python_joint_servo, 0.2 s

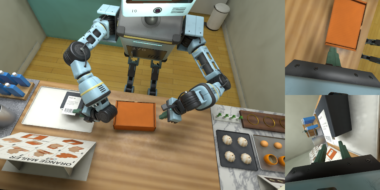R joints 133 15 -131 74 -97 109 56, 580 -318 97, -9 -86 -51, 4 51 -86, 39. L joints 103 35 -57 94 -90 93 -29, 556 130 153, 4 -41 -91, -100 -10 0, 0. Torso joints 379. Base. Camera 874 2 898, -50 1 -86, -12 99 8
right.servo_j([2.315, 0.264, -2.295, 1.286, -1.697, 1.900, 0.970])
right.gripper.move(0.039)
left.servo_j([1.793, 0.607, -0.996, 1.633, -1.577, 1.615, -0.513])
left.gripper.move(0.000)
torso.move(0.379)
base.move(0.000, 0.000, 0.000)

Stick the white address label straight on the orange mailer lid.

right.servo_j([2.308, 0.304, -2.312, 1.302, -1.721, 1.871, 0.964])
